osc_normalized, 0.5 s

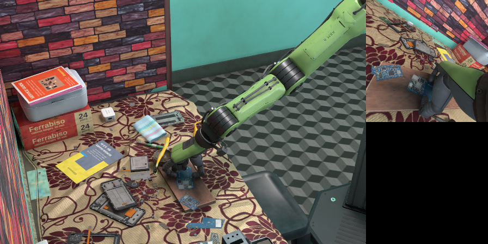R 553 -547 8, -1 -1 -100, 42 -91 1, 26, tips 16 18 107, 17 75 107, 7 44 68, -10 40 60. Camera 1611 -29 1099, -72 -35 -60, -43 90 -1

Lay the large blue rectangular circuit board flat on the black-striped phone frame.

[0.006, 0.004, 0.001, 0.013, -0.017, -0.042, 0.61, 0.001, 0.009, -0.004, 0.001, -0.007, -0.001, 0.000, 0.003, -0.016, 0.000, 0.009, -0.012]
